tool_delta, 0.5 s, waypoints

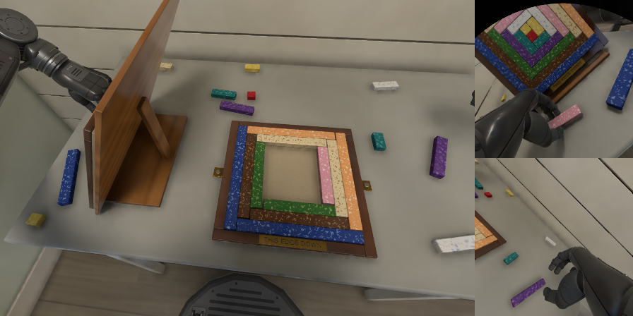R 437 289 282, 0 100 0, -8 0 100, 34, tips 15 22 124, 24 72 126, 7 71 125, -10 40 66, -21 39 60. L -338 422 403, 7 100 -2, -96 8 26, 19, tips 15 -28 125, 24 -62 126, 6 -63 125, -10 -40 65, -22 -39 59. Base. Head 6 47. Camera 1242, -2 84 54, 100 2 0

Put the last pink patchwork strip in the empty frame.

R500500500500500500499t500500500i500500500m500500500r500500499l500500500 L518520439499499489484t501488496i499507498m500504498r500500494l501499495 B500500500
